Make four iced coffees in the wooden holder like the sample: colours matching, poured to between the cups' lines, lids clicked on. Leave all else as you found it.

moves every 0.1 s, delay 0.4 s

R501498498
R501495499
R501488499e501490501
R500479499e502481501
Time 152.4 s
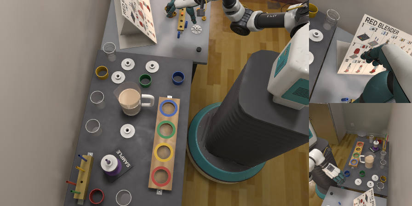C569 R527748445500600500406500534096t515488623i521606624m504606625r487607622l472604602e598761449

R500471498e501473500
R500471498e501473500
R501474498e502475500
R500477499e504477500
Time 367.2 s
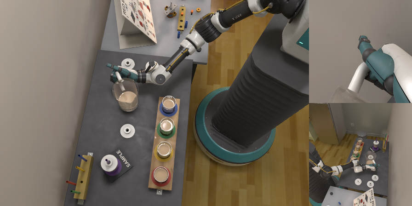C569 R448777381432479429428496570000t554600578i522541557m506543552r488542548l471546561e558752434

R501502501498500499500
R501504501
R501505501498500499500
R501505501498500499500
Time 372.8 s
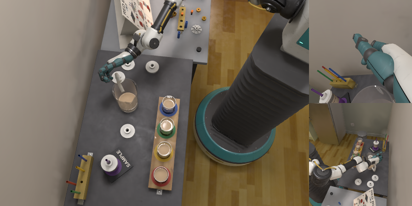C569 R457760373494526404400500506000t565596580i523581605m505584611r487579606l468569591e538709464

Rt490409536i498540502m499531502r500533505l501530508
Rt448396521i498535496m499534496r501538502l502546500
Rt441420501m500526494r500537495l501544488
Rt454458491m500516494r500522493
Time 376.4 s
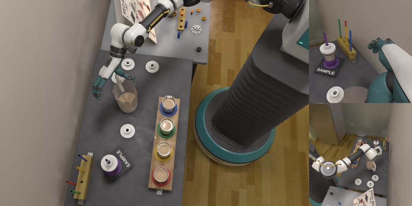C569 R460758365525582448418489443096t515465608i521627609m504628610r488629606l470622588e533715452

R508505503512487507500t500503501i500498501m500499500
R508504503511487508500t500504502i500496502m500498501
R507503503511487509500t500501500i501500500m500499500
R507504503510488509500t500501501i500498501
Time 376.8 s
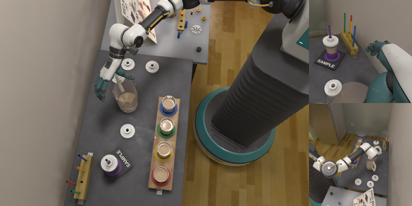C569 R462760366525588459425491434096t515470613i521622614m504623615r488623611l471618591e533717450

R508504502510488509500t500499499i500501499
R508504503510488510500i500501499
R508504503510487510500
R508505503509487510500
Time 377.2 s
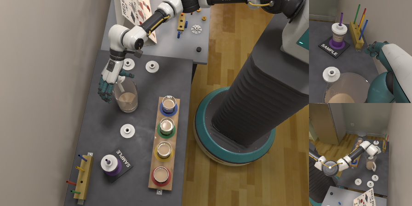C569 R464763368521595477439494421096t515473614i521620615m504621616r488622612l471618591e533719447

R508504503508488510500
R507504503506490509500t501500500
R506502503504493507500
hold
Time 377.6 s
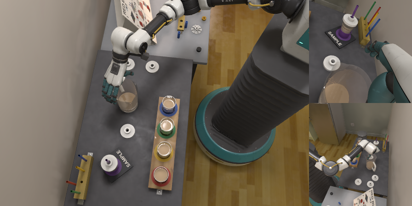C569 R466765370511599492453498412096t514473614i521621614m504621616r488622612l471618591e533721446

hold
R501499500500500500500
hold
hold
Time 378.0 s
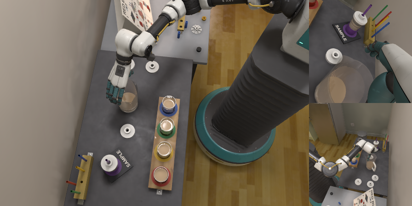C569 R468767371500600500465500406096t515473614i521621614m504621616r488622612l471618591e534722447

hold
hold
hold
R501499501
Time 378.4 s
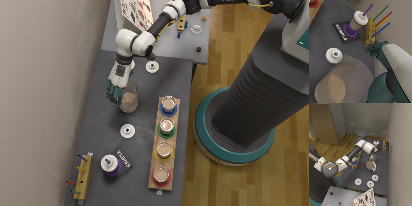C569 R468767371500600500465500406096t515473614i521621614m504621616r488622612l471618591e534722448

hold
hold
hold
R502502499500498500500
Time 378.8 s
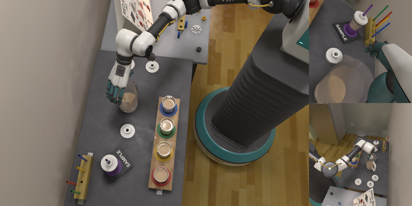C569 R468767371500600500465500406096t515473614i521621614m504621616r488622612l471618591e534722448

R502506498500497500500
R502511497500497500500
R501514498500498500500t500502502i500495504m500495504r500493505l500495505
R501516499t500512508i500489508m500489508r500487508l500489509
